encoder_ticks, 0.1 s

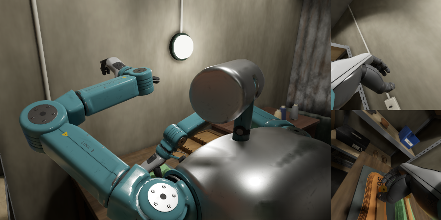R joints 109 19 -107 113 73 -42 33, 412 56 73, 0 -1 -100, 35 94 -1, 29, tips 15 25 124, 24 69 125, 7 69 125. L joints 123 31 -80 112 24 -93 90, 590 110 470, 84 -1 -55, -53 -24 -81, 31, tips 15 -24 125, 24 -70 125, 6 -70 125. Torso joints 266. Base. Camera -218 432 614, 78 -55 -30, -58 -82 0
3283,2267,835,3329,2882,1572,2428,29,15,25,124,24,69,125,7,69,125,3451,2395,1133,3324,2323,986,3072,31,15,-24,125,24,-70,125,6,-70,125,266,0,0,2048

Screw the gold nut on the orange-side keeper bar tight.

3254,2274,859,3250,3127,1599,2018,28,14,25,125,24,68,125,7,68,125,3450,2396,1133,3324,2323,987,3072,32,15,-23,125,24,-70,125,6,-71,125,266,0,0,2048
